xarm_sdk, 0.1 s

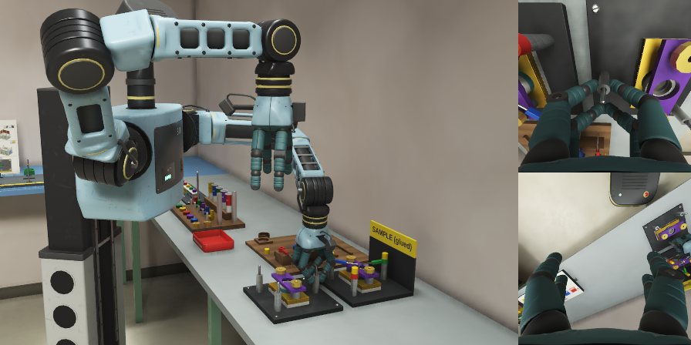R 389 -272 381, 0 0 -100, 0 100 0, 112, tips 19 -66 131, 19 66 131, -19 66 131, -19 -66 131. L 440 104 51, -3 9 -100, -85 -53 -3, 10, tips 19 12 131, 19 -15 131, -19 -6 128, -19 6 128. Base. Camera 509 -1156 566, -16 97 -20, 99 16 1
right.set_servo_cartesian([389.3, -271.6, 380.9, 179.9, -0.1, -180.0])
right.set_gripper_position(850)
right.move_thumb(18.6, -65.8, 131.2)
right.move_index(18.6, 65.7, 131.2)
right.move_middle(-18.6, 65.7, 131.2)
right.move_ring(-18.6, -65.7, 131.2)
left.set_servo_cartesian([440.4, 103.9, 51.5, -178.5, 5.1, -57.9])
left.set_gripper_position(79)
left.move_thumb(18.9, 12.0, 131.0)
left.move_index(18.6, -14.5, 131.1)
left.move_middle(-18.6, -6.1, 128.2)
left.move_ring(-18.6, 6.3, 128.2)
base.move(0.0, 0.0, 0.0)

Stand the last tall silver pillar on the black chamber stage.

left.set_servo_cartesian([440.4, 103.9, 51.2, -178.5, 5.1, -57.9])
left.set_gripper_position(106)
left.move_thumb(18.9, 15.0, 131.0)
left.move_index(18.6, -17.6, 131.1)
left.move_middle(-18.6, -9.1, 128.2)
left.move_ring(-18.6, 9.3, 128.2)
base.move(-0.3, 0.1, 0.0)
